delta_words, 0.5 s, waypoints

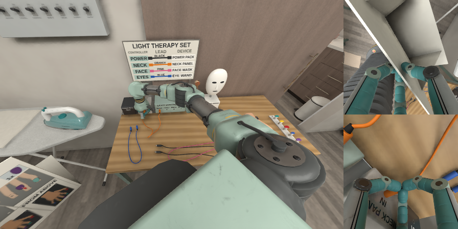R -189 599 538, -1 100 10, -85 4 -52, 3, tips 0 -8 131, 9 7 133, -6 8 132. L -531 317 -56, -3 100 3, -82 -4 57, 0, tips 0 9 145, 5 -4 145, -5 -5 145. Base. Head -35 48. Camera 1483, 0 74 67, 100 0 0

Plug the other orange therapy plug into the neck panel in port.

R right 2 up 2 near 3 tipaway 0 close 3t500500499i496496496m502495497 L left 1 away 4 tipaway 0 open 29t500476484i473518475m527518475 B500500500
